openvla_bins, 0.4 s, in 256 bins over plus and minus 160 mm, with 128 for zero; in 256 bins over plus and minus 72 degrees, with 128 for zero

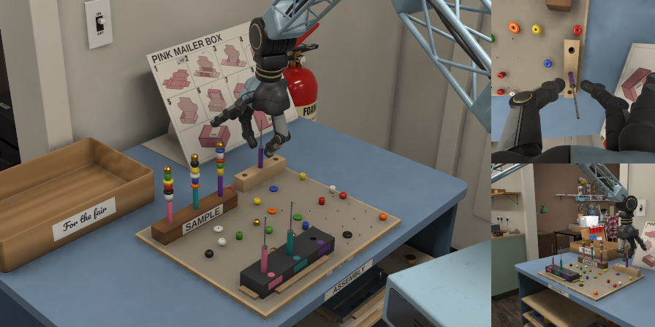R 36 -46 1751, -8 84 54, -72 -42 55, 28, tips 0 -27 176, 30 125 156, 0 24 178, -30 125 157. Camera 919, 1 -87 -49

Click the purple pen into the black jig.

128 134 132 128 128 128 44 128 128 128 128 128 128 128 127 128 128 128 128
